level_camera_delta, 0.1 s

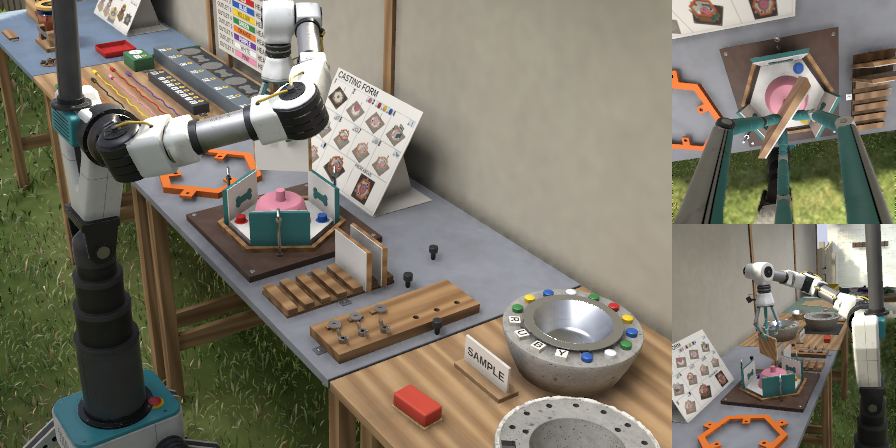R -139 884 2121, -1 100 -1, -14 -1 -99, 21, tips 0 -12 199, 18 8 199, -17 8 200. Base. Camera 1138, 0 47 88, 100 1 0

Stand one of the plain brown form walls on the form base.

R496510571501485499485t500511496i498492498m502492498 B500500500
